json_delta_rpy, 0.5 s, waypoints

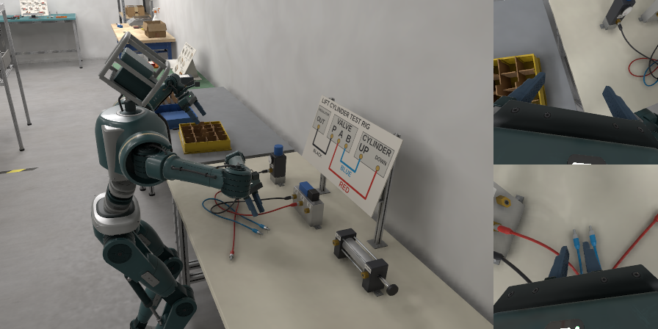R 425 -258 65, 27 -47 -84, -87 -50 0, 28. L 370 359 233, 52 -28 -80, -48 -88 -1, 110. Base. Camera -82 -1496 907, 31 84 -44, 94 -34 1

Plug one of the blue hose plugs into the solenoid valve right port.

{"right": {"position": {"x": 10.1, "y": -18.0, "z": -54.0}, "rotation": {"roll": 0.1, "pitch": -0.1, "yaw": -0.6}}, "left": {"position": {"x": 0.0, "y": -0.2, "z": 0.2}}}
